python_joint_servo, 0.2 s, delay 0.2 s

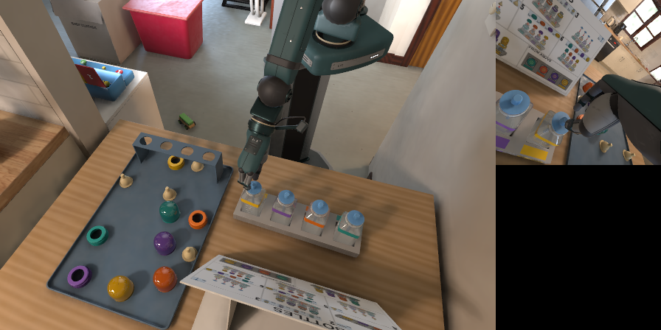R joints 55 33 116 -8 1, 389 -442 165, 3 -2 -100, 56 -83 3, 10, tips 15 29 125, 15 65 125, 6 43 73. Torso joints 708. Base. Camera 773 -640 812, -54 26 -80, 42 91 2
arm.servo_j([0.960, 0.581, 2.026, -0.141, 0.024])
arm.gripper.move(0.010)
arm.move_thumb(0.015, 0.029, 0.125)
arm.move_index(0.015, 0.065, 0.125)
arm.move_middle(0.006, 0.043, 0.073)
torso.move(0.708)
base.move(0.000, 0.000, 0.000)

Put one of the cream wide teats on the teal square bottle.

arm.servo_j([0.996, 0.717, 1.791, -0.045, 0.018])
arm.gripper.move(0.012)
arm.move_thumb(0.016, 0.028, 0.124)
arm.move_index(0.015, 0.066, 0.125)
arm.move_middle(0.006, 0.043, 0.074)
